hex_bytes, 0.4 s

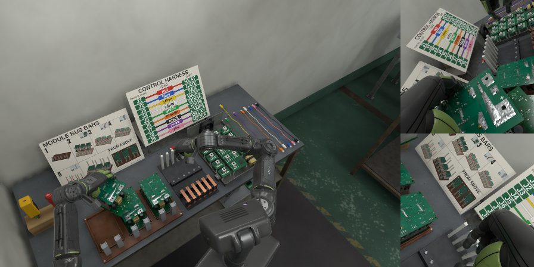R -24 1101 738, -1 100 0, -87 -1 50, 12, tips 15 28 124, 15 66 125, 7 43 74, -10 41 66, -22 39 60. L -334 1086 570, 8 99 15, -42 16 -89, 96, tips 14 8 124, 21 -109 121, 4 -105 126, -12 -108 121, -28 -103 103. Base. Camera 1339, 4 78 63, 100 -5 0

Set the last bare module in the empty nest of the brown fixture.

800800800800800800E128008008008008008008008008008008008008008008007B59A988881087CB1A1E980080080080E7EF7FF800800800800800800800800800800800800
